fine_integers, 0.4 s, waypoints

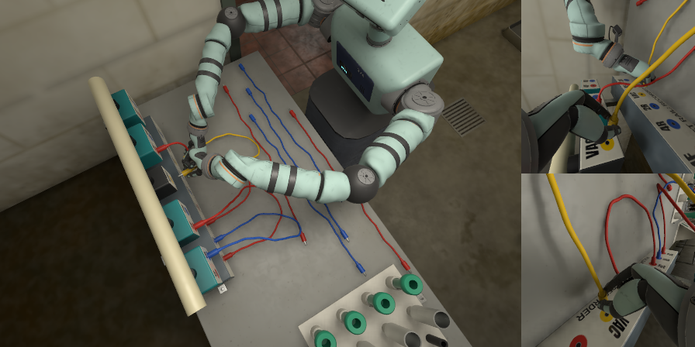R 731 -75 51, 66 -29 -69, 0 92 -39, 1, tips 10 30 103, 15 51 105, 6 37 53. L 748 45 196, 66 -8 -75, 0 100 -10, 2, tips 14 -29 104, 13 -50 105, 5 -38 53. Base. Camera 692 380 912, -15 -30 -94, -87 50 -2
73126,-7516,5135,-1850,23790,-4821,118,991,3017,10330,1529,5050,10532,588,3741,5283,74785,4483,19577,-453,24205,-1210,203,1384,-2930,10415,1312,-5004,10517,539,-3783,5304,0,0,0

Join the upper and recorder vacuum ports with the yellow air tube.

74426,-7650,5477,-1848,23799,-4834,45,1503,5130,9386,1707,2740,9408,583,3753,5291,75943,4518,19940,-511,24174,-1189,21,1583,-5330,9315,1786,-2641,9385,537,-3783,5292,12,-28,0
